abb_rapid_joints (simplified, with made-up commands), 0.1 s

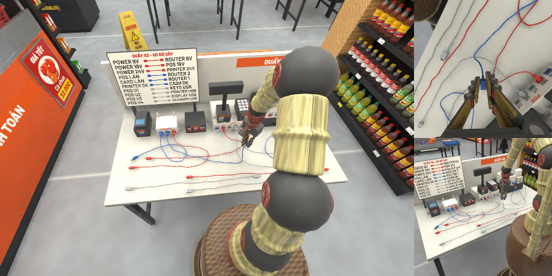R joints 29 13 34 100 -1 32 40, 473 -242 913, 0 -1 -100, 92 38 0, 14. Torso joints 253. Base. Camera 45 162 1734, 54 -21 -82, -36 -93 0
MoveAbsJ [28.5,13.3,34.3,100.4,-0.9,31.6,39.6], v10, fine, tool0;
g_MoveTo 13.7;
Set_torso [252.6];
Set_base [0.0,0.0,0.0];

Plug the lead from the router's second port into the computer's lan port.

MoveAbsJ [23.2,14.6,34.0,98.9,0.1,32.1,29.6], v300, fine, tool0;
g_MoveTo 0.0;
Set_base [0.2,0.0,0.0];
